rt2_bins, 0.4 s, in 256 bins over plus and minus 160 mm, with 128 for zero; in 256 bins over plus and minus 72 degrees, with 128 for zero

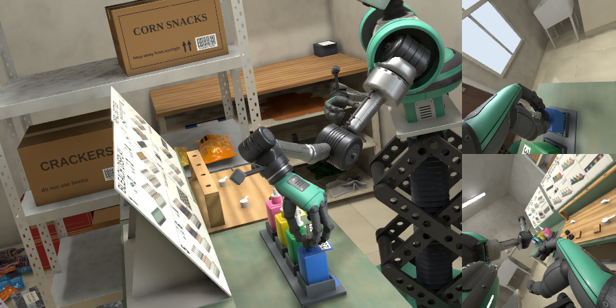R 197 -6 183, -59 80 -1, 81 59 -1, 51, tips 15 14 124, 24 80 126, 6 80 125, -10 40 66, -21 39 60. L 306 685 132, 0 -1 -100, 88 -47 0, 25, tips 15 -24 124, 24 -62 126, 6 -66 126, -10 -40 65, -21 -39 58. Base. Camera 200 1676 707, 22 -91 -34, -97 -17 -17

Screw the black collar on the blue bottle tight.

0 128 128 128 128 128 128 120 128 128 128 128 128 128 128 128 128 128 128 128 128 128 128 127 128 128 128 128 113 230 128 125 127 128 130 127 128 130 127 128 128 126 128 128 126 128 128 128
